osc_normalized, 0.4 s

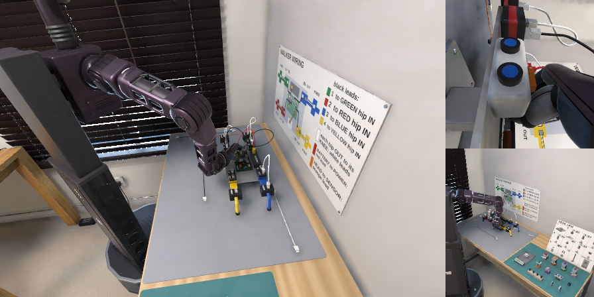R 340 -488 86, 60 -60 -52, 80 46 39, 7, tips 13 27 104, 13 56 105, 5 36 62, -8 33 55, -18 32 50. Base. Camera -259 -829 646, 64 49 -60, 56 -82 -8

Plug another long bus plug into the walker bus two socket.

[-0.034, 0.036, 0.041, 0.015, 0.005, 0.000, 0.51, 0.000, -0.030, 0.000, -0.007, 0.005, 0.002, 0.000, 0.000, 0.000, 0.000, 0.000, 0.000, 0.000, 0.000, 0.000, 0.000, 0.000, 0.000]
